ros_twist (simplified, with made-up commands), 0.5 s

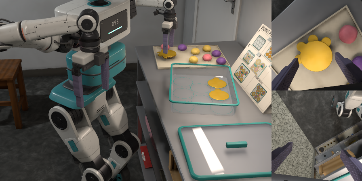R 324 -391 270, 0 0 -100, 0 100 0, 128. L 140 536 63, 0 -1 -100, -16 99 -1, 97. Base. Camera 1018 -1239 901, -46 74 -49, 85 53 0

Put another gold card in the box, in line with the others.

right_twist: {linear: {x: 0.000, y: 0.000, z: 0.000}, angular: {x: 0.00, y: 0.00, z: 0.00}}
right_gripper: {position: 0.128}
left_twist: {linear: {x: 0.001, y: -0.001, z: -0.035}, angular: {x: 0.00, y: 0.00, z: -0.03}}
left_gripper: {position: 0.103}
cmd_vel: {linear: {x: 0.000, y: 0.000}, angular: {z: 0.000}}
